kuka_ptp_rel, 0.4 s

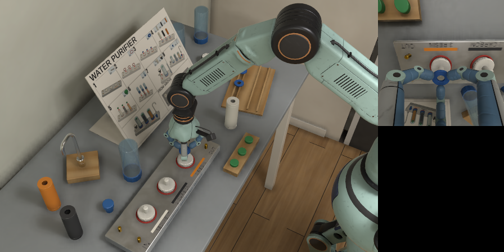R joints -15 43 90 -2 42 -43, 528 143 85, -1 0 -100, 52 86 0, 28, tips 0 -23 132, 19 10 133, -19 10 133. Torso joints 302. Base. Camera 83 899 1189, 33 -58 -75, -87 -49 0

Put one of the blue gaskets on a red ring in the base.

PTP_REL {A1 0.11, A2 0.84, A3 0.72, A4 0.13, A5 -2.04, A6 -0.69}
GRIP(14.0)
